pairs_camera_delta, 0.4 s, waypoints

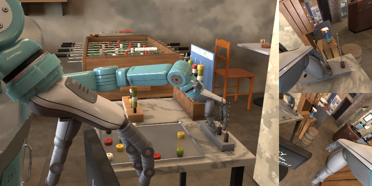R -54 107 371, 1 95 31, 100 -4 9, 96, tips 15 -12 123, 21 106 124, 4 106 125. L 264 114 929, 16 99 -4, -91 14 -39, 10, tips 15 -28 124, 16 -64 125, 7 -43 74. Base. Camera 447, -1 -95 -31

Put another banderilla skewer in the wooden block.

R: position x=+0 y=+0 z=+0 | L: position x=+0 y=+0 z=+0 grip=+1 thumb thumb_x=+0 thumb_y=-1 thumb_z=+0 index index_x=-1 index_y=-2 index_z=+0 middle middle_x=+0 middle_y=-1 middle_z=+0
